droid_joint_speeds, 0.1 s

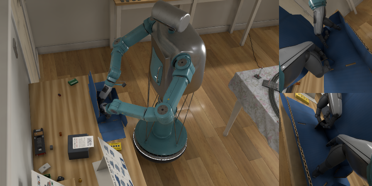R joints 59 11 -78 87 27 -62 43, 494 62 13, 3 0 -100, 81 58 2, 71, tips 15 -13 123, 15 101 125, 6 43 74. L joints 67 50 -79 92 88 -40 -37, 520 187 36, 12 0 -99, -38 92 -5, 0, tips 18 -38 106, 19 -51 108, 6 -45 63. Torso joints 300. Base. Camera 744 1349 1453, -25 -66 -71, -96 29 7

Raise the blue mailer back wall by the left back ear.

[0.00, 0.00, 0.00, -0.01, 0.00, 0.00, 0.00, 0.42, 0.000, 0.000, 0.000, 0.000, 0.000, 0.000, 0.000, 0.000, 0.000, -0.05, -0.02, 0.00, -0.05, 0.00, 0.04, -0.06, 0.99, 0.000, 0.000, 0.000, 0.000, 0.000, 0.000, 0.000, 0.000, 0.000, 0.000, 0.000, 0.000, 0.00]
